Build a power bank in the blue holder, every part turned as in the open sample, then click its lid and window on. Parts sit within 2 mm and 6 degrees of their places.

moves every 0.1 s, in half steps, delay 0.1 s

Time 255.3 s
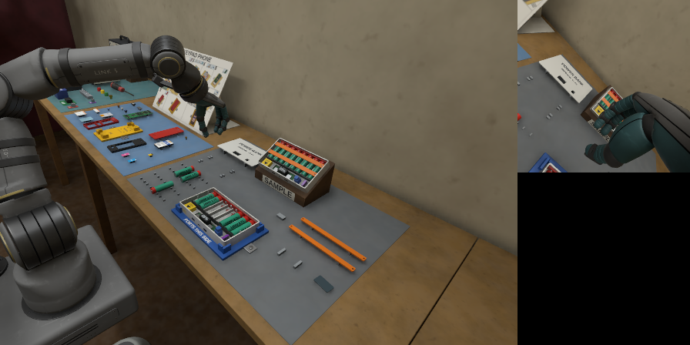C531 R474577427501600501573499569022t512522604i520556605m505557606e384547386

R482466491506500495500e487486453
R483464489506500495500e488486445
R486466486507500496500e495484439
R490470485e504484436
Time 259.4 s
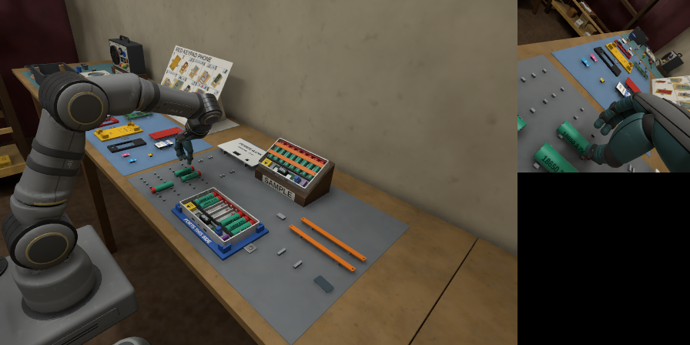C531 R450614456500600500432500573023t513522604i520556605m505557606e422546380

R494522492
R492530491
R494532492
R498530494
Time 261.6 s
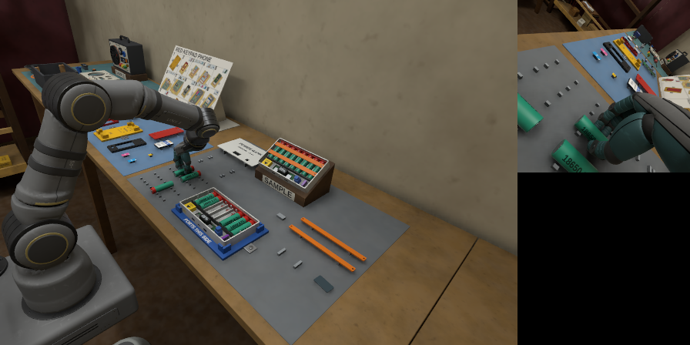C531 R449622454500600500431500572013t513527604i520553605m505552605e423546381

R515468477500500503500
R531460453502502506500
R549460425506502510500
R565466403507502515500
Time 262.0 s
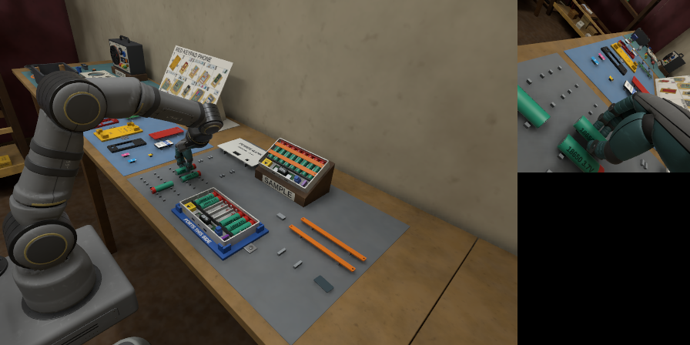C531 R453616447497600502432497573013t513527604i520553605m505552605e422545377

R572472390509500516500
R575478387509500516500
R575482384507500515500
R576486386507500515500
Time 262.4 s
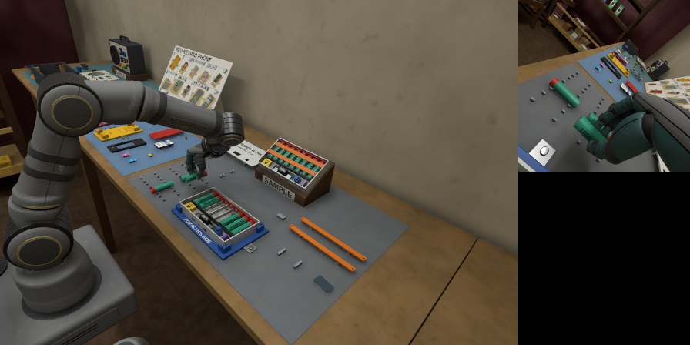C531 R465612428488599507433486573013t513527604i520552605m505552605e426545372

R573492388507500515500
R565500401506500513500
R554510418505500512500
R535514445504500507500
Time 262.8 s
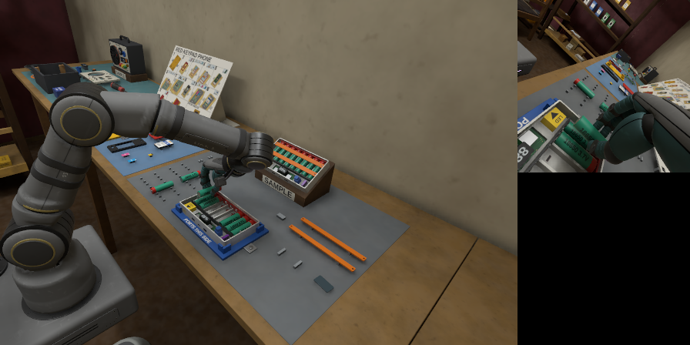C531 R476611411480597511434478572013t513527604i520552605m505552605e432547370

R518510472
R505504490
hold
hold
hold
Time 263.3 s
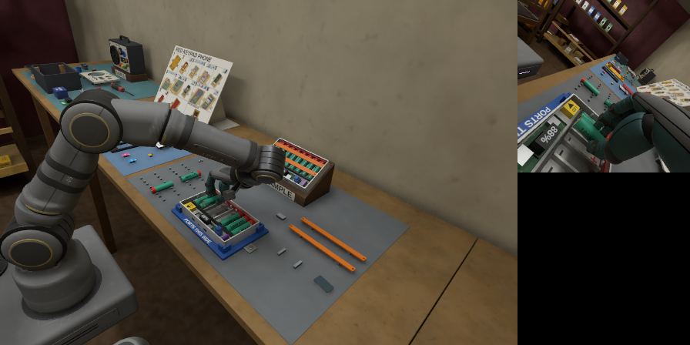C531 R479613406478597512435476572013t513527604i520552605m505552605e436550369

hold
hold
R500498503
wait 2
R500500500t500510497i500495498
hold
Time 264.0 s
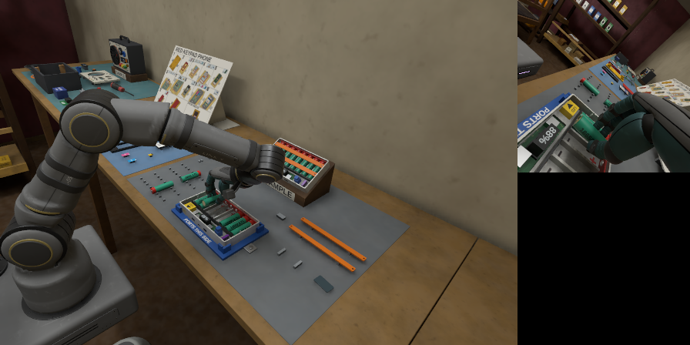C531 R479613406478597512435476572013t513527604i520552605m505552605e436550369

hold
R503506500498498501500
R503512500498494504500
R501516502
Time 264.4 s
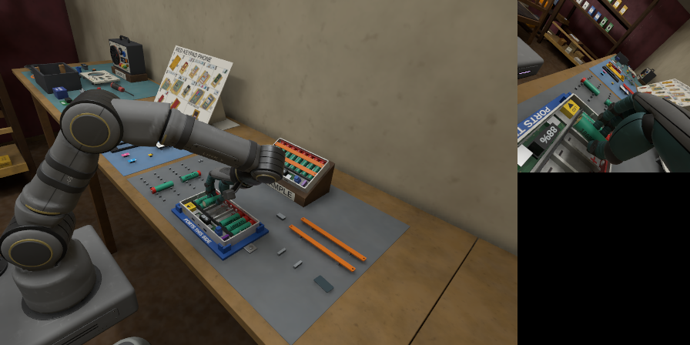C531 R479613406478597512434476572013t513527604i520552605m505552605e436550369

R501516502
R503510503
R504506505502500499500
R503504503505500493500
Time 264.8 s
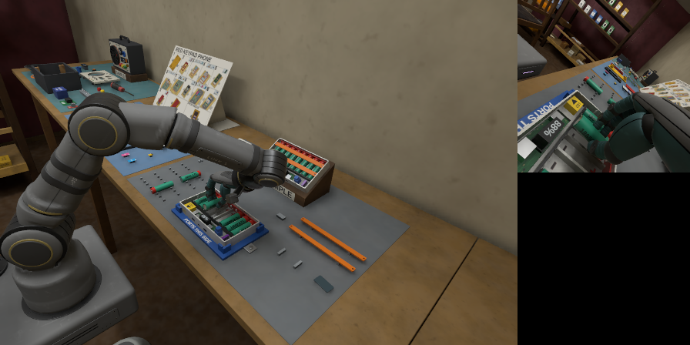C531 R479616407476596511433475570013t513527604i520552605m505552605e439551370

R500504500509500489500
R499506496508500491500
R499506496
R499508498
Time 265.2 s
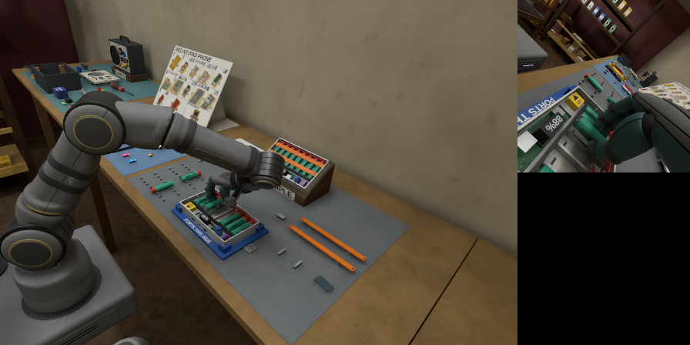C531 R479617407481597515432476569013t513527604i520552605m505552605e437550369

R500506500502500499500
hold
hold
hold
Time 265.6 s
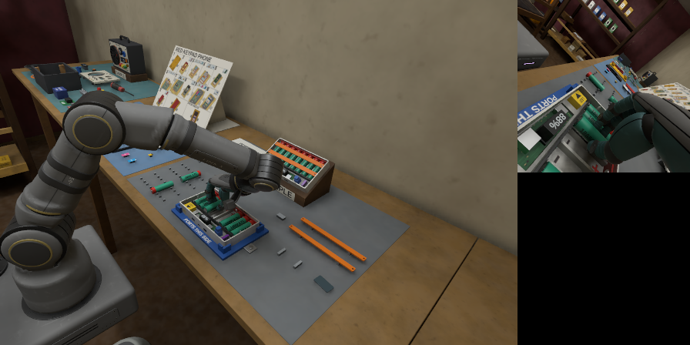C531 R479618407481597516432476569013t513527604i520552605m505552605e437550369

Rt500505499i499498500m500497499
R500500500t501500500i500499500m500499500
Rt500499500i500501500m500501500
Rt500499500i500502500m500502500
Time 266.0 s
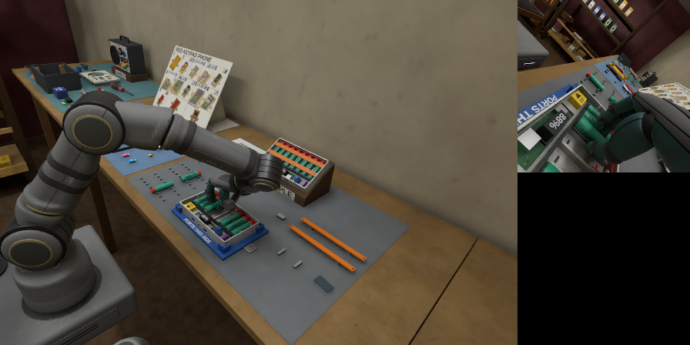C531 R479618407481597516432476569015t513525605i520552605m506552605e437550369

Rt500498500i500503500m500503500
Rt500498500i500503500m500503500
Rt500498500
hold
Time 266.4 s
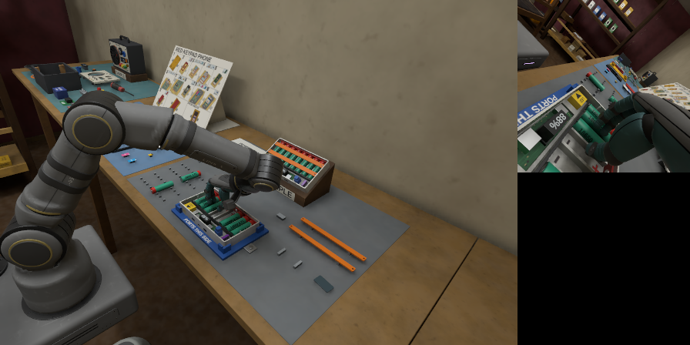C531 R479618407481597516432476569020t513523605i520556605m506556605e437550369

Rt500499500m500501500
hold
R500498500
R502494499
R502488499
R503480497
R496474511499500498500
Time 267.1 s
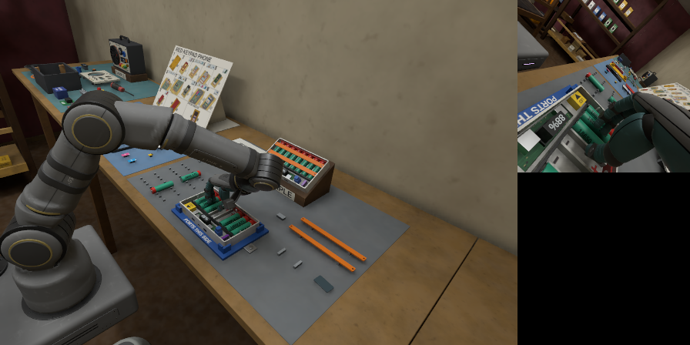C531 R479617407481597516432476569022t513522605i520556605m506557606e437550369

R483470533496500495500
R465470564494500492500
R448476591490502488500
R437482611488502486500
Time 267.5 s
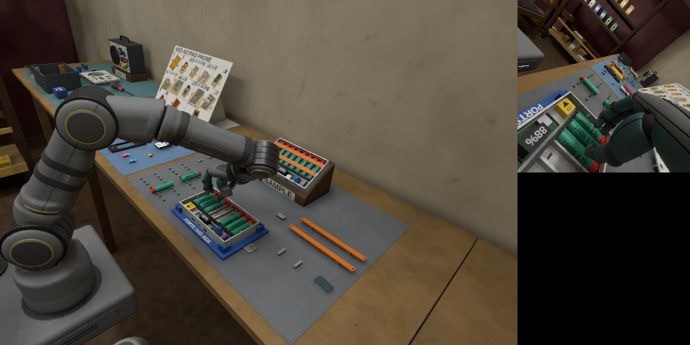C531 R477612411484598514431479570022t513522605i520556605m506557605e433548369

R432490620487502485500
R432496620488502486500
R433502619488502486500
R440510606490504488500
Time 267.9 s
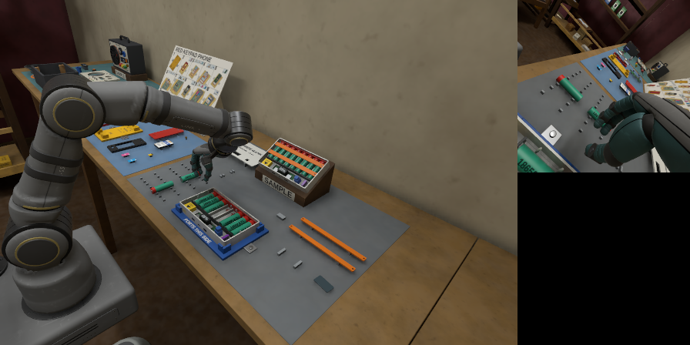C531 R466610431493600506431490571022t513522605i520556605m506557606e426545373

R452520585491502489500
R468520555494502492500
R485514529
hold
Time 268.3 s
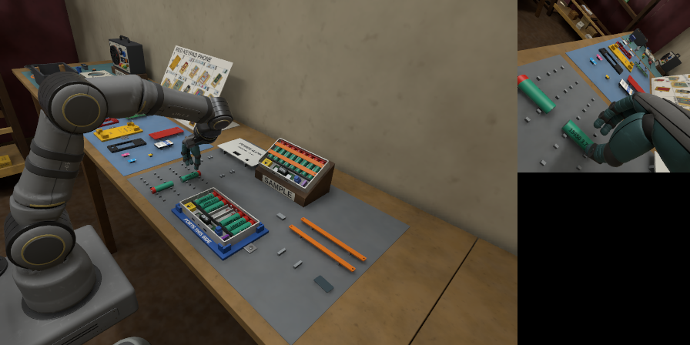C531 R456613448500600499431500573022t513522605i520556605m506557606e424546378

hold
hold
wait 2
R503498497
hold
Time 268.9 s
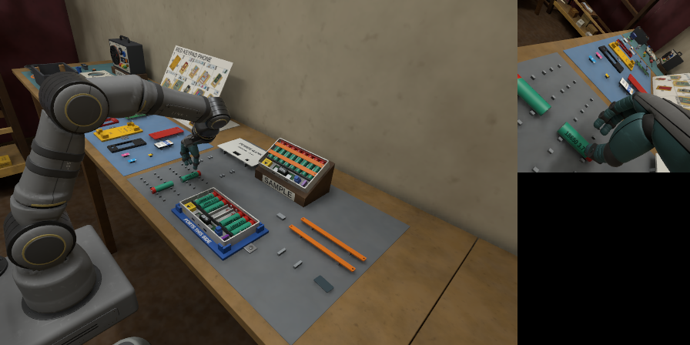C531 R456614449500600500432500573022t513522605i520556605m506557606e424546378

hold
R502500499
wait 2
R497512497t500497500i500503500m500502500
R495524494
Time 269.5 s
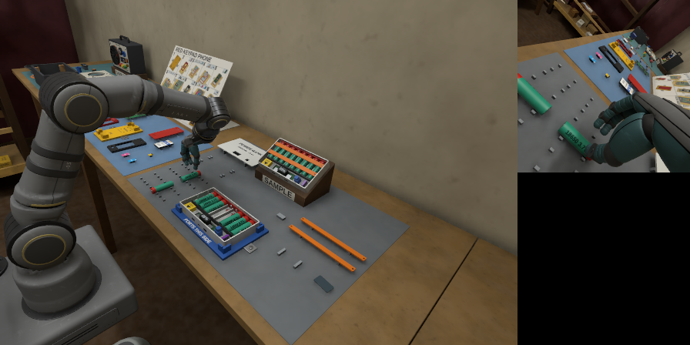C531 R456614448500600500432500573022t513522605i520556605m506557606e424546378

R494532492m500502500
R495530494
R497528497
R500526497
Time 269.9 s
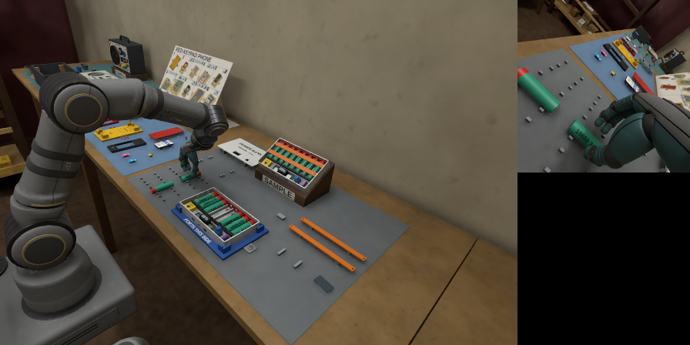C531 R455619447500600500432500573027t512519605i520559605m506559606e424546378

R502520499
R502514499
hold
hold
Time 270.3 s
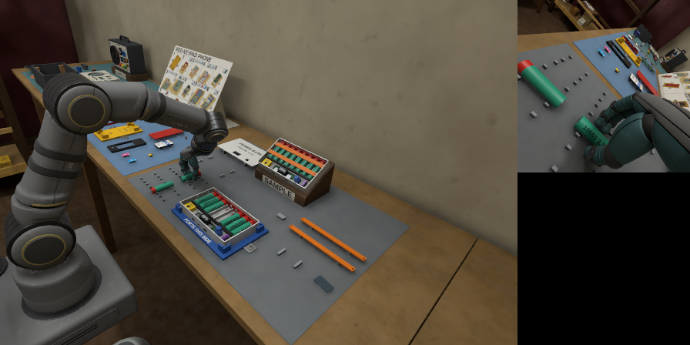C531 R455623447500600500432500573027t512519605i520559605m506559606e425546379

hold
Rt500504500i500497500m500497500
Rt500506500i500492500m500494500
Rt500506500i500490500
Rt500505500i500495500m500494500
Rt500505500i500499500m500494500
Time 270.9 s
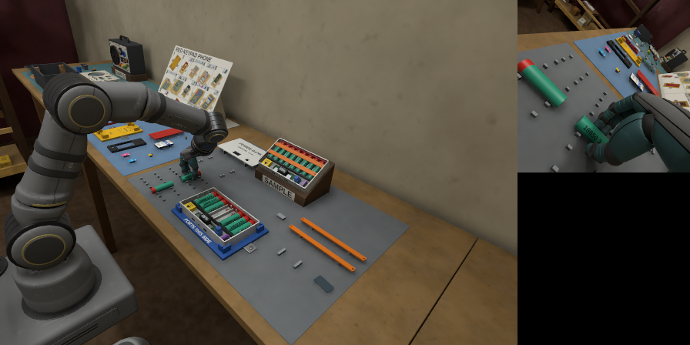C531 R455623447500600500432500573017t512524605i520553606m506554606e425546379

Rt501504499i499498499m500498499
Rt501508497i499495498m499497498
Rt501511496i499494498m499496497
hold
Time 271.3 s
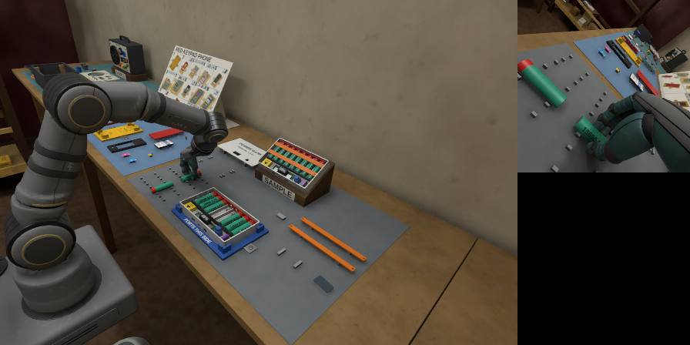C531 R455623447500600500432500573015t513525605i520552605m506552606e425546379

R500494500t501511497i499494499m500495498
R502488499
R510474487499498498500i499493498
R521464469496498498500
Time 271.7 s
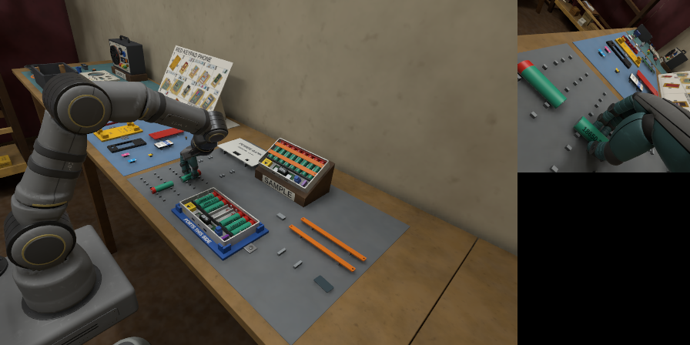C531 R455622447500600500432500573014t512526604i520552606m505552605e424546378

R539458441492500496500
R554462418488500495500
R564470399486500493500
R569476392485500492500
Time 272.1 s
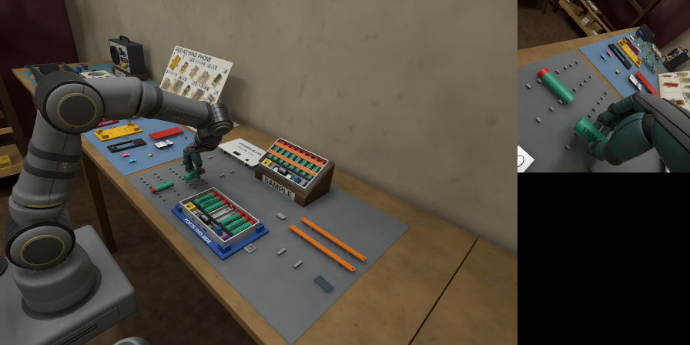C531 R461616438502600496431505573013t512526604i520551605m506552605e423545375

R571480388484500493500
R572484390484500493500
R570488391484498493500
R567494396484498493500
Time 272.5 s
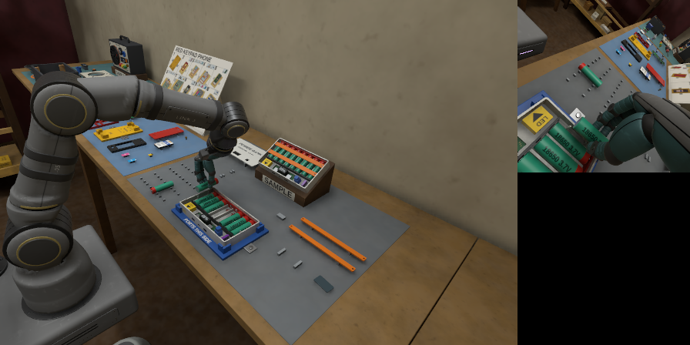C531 R475612416507599485432515571013t512526604i520551605m506552605e424544371

R556504411486500493500
R543512433489500496500
R525512461e510506505
R513508484496500498500
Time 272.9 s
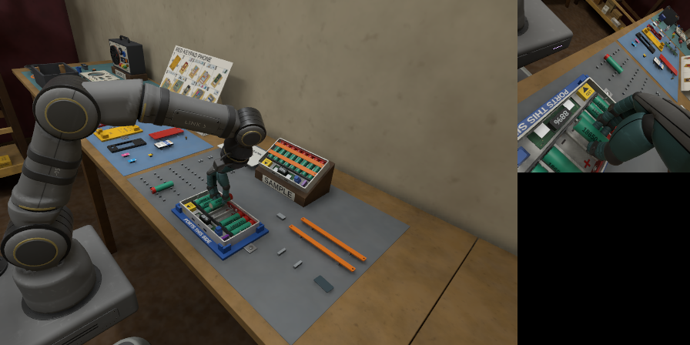C531 R483612402510597479432523570013t512526604i520551605m506552605e427545370

R503502497
hold
hold
hold
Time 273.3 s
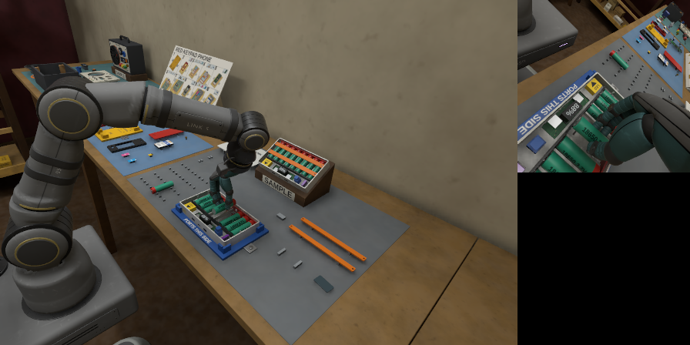C531 R485613400511597477432524569013t512526604i520551605m506552605e427545371

hold
R500500503
hold
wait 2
R501508502497504503500
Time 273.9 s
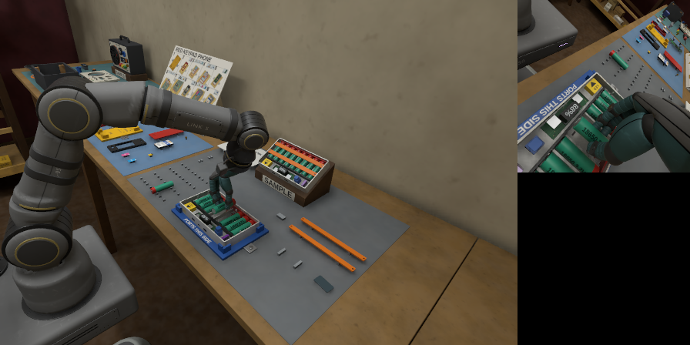C531 R485613400511597477432524569013t512526604i521551605m506552605e427545371

R500516503495508504500
R500520503
R501516502
R504510502
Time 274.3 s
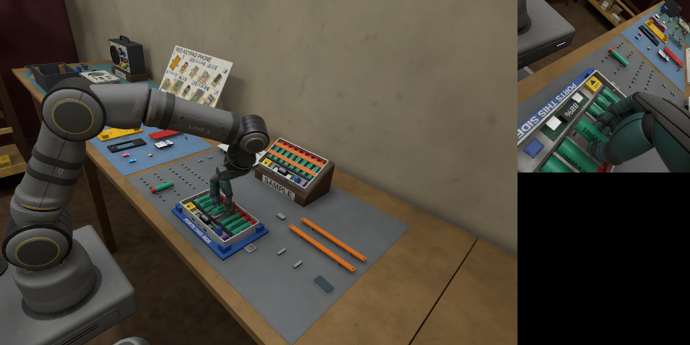C531 R484616401509596475434525571013t512526604i520551605m506552605e428546372

R504504502502500499500
R503502503506500495500
R500504500509500492500
R499506498509500492500
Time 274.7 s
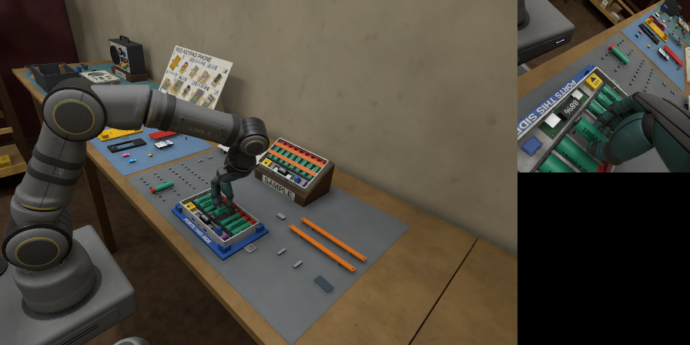C531 R485617401511597477435524572013t512526604i520551605m506552605e428546371

R497508497
R499508498
R500506500
hold
